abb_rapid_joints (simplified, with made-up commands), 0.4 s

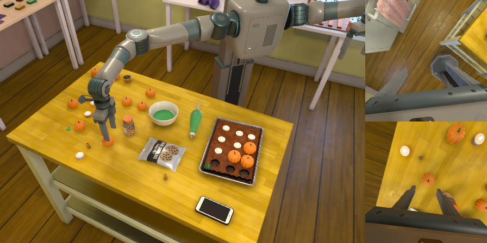R joints 70 90 -75 56 -86 86 -94, 370 -879 92, 1 2 -100, -87 49 0, 71. L joints 115 63 -84 125 116 -106 66, 429 323 324, 0 0 -100, 0 -100 0, 128. Torso joints 779. Base. Camera 1334 -868 1075, -67 24 -71, 32 95 2
T_ROB_R: MoveAbsJ [70.0,89.7,-75.0,56.0,-86.3,85.8,-94.4], v10, fine, tool0;
T_ROB_R: g_MoveTo 70.8;
T_ROB_L: MoveAbsJ [115.1,63.0,-84.1,125.1,116.3,-105.8,66.4], v10, fine, tool0;
T_ROB_L: g_MoveTo 128.0;
Set_torso [779.3];
Set_base [0.0,0.0,0.0];

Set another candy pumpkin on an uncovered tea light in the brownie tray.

T_ROB_R: MoveAbsJ [67.2,89.8,-76.8,52.8,-84.1,82.1,-97.4], v100, fine, tool0;
Set_base [-0.1,0.1,0.0];
